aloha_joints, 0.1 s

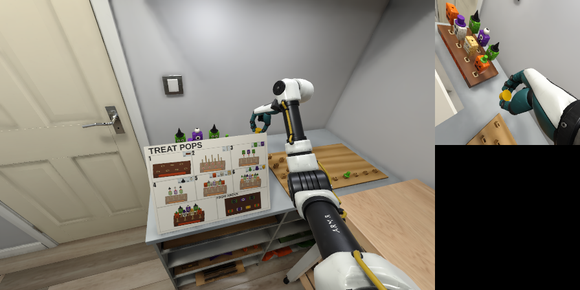R joints 60 38 78 48 -101 -22, 589 -455 208, 0 0 -100, 94 35 0, 20, tips 16 29 125, 24 64 126, 7 64 125, -10 42 60, -21 40 54. Torso joints 286. Base. Head -23 33. Camera 115 -41 579, 72 -33 -61, -40 -92 3
[1.039, 0.656, 1.354, 0.833, -1.759, -0.387, 0.21, 0.016, 0.029, 0.125, 0.024, 0.064, 0.126, 0.007, 0.064, 0.125, -0.010, 0.042, 0.060, -0.021, 0.040, 0.054, 0.286, 0.000, 0.000, 0.000, -0.409, 0.574]

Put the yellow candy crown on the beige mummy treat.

[1.049, 0.463, 1.436, 0.561, -1.782, -0.192, 0.05, 0.017, 0.036, 0.124, 0.024, 0.061, 0.125, 0.006, 0.062, 0.124, -0.010, 0.042, 0.060, -0.021, 0.040, 0.054, 0.286, 0.000, 0.000, 0.000, -0.409, 0.575]
